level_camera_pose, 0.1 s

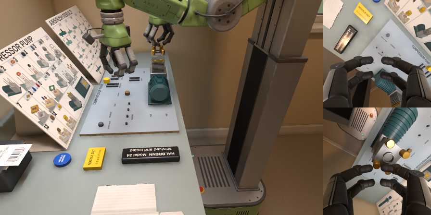R -14 277 918, -7 99 10, -79 0 -61, 15, tips 18 -16 131, 18 15 131, -18 13 130, -18 -13 130. L -131 271 602, 0 100 0, -69 0 73, 15, tips 19 15 131, 18 -16 131, -18 -15 130, -18 15 130. Base. Camera 1278, 0 55 84, 100 0 0
R497569479493599510421500439015t500500500i500500500m500500500r500500500 L467568400500600500431500573015t500500500i500500500m500500500r500500500 B500500500

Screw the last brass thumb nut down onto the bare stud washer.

R495569478489599505459500409015t500501500m500501500r500499500 Lm500501500
